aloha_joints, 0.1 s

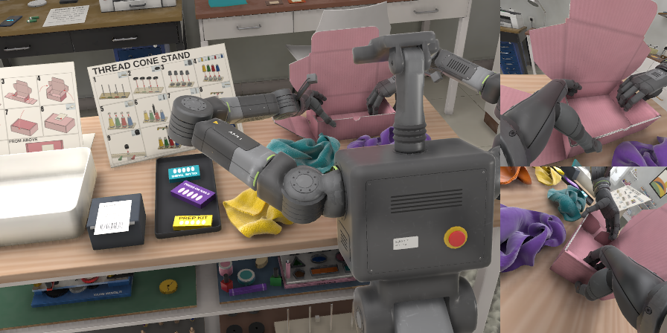R joints 109 35 -83 65 128 -76 -65, 627 -128 29, -1 14 -99, -5 99 14, 28, tips 15 29 123, 21 71 125, 5 74 125, -13 74 121, -27 72 110. L joints 129 47 -116 110 51 -20 113, 612 53 70, 9 -76 -64, -99 -2 -11, 96, tips 16 19 119, 21 -112 121, 4 -113 121, -8 -110 120, -29 -108 100. Torso joints 102. Base. Camera -811 390 856, 83 -5 -56, -10 -99 -5
[2.258, 0.813, -2.024, 1.920, 0.894, -0.357, 1.979, 1.00, 0.016, 0.019, 0.119, 0.021, -0.112, 0.121, 0.004, -0.113, 0.121, -0.008, -0.110, 0.120, -0.029, -0.108, 0.100, 1.900, 0.603, -1.457, 1.130, 2.240, -1.327, -1.138, 0.30, 0.015, 0.029, 0.123, 0.021, 0.071, 0.125, 0.005, 0.074, 0.125, -0.013, 0.074, 0.121, -0.027, 0.072, 0.110, 0.102, 0.000, 0.000, 0.000]

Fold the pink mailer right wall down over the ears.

[2.258, 0.806, -2.038, 1.910, 0.919, -0.345, 1.975, 1.00, 0.015, 0.018, 0.119, 0.021, -0.112, 0.120, 0.004, -0.113, 0.121, -0.012, -0.108, 0.121, -0.028, -0.106, 0.101, 1.871, 0.617, -1.429, 1.117, 2.271, -1.326, -1.172, 0.10, 0.015, 0.036, 0.121, 0.020, 0.064, 0.124, 0.005, 0.071, 0.124, -0.013, 0.072, 0.121, -0.027, 0.069, 0.110, 0.101, 0.000, 0.000, 0.000]
